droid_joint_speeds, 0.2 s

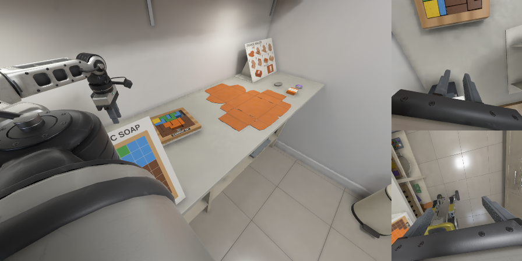R joints -17 136 40 104 -45 92 -142, 365 -255 394, 0 0 -100, 0 -100 0, 110. L joints 88 122 -92 97 -89 86 -57, 158 628 149, 0 0 -100, -51 -86 -1, 30. Torso joints 480. Base. Head 49 42. Camera 94 63 500, 49 56 -67, 75 -66 0

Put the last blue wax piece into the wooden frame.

[-0.02, 0.01, 0.00, -0.02, 0.00, 0.00, -0.01, 0.00, 0.00, -0.01, 0.00, -0.01, 0.00, 0.00, 0.01, 0.73, 0.000, -0.190, 0.000, 0.00, 0.00, 0.00]
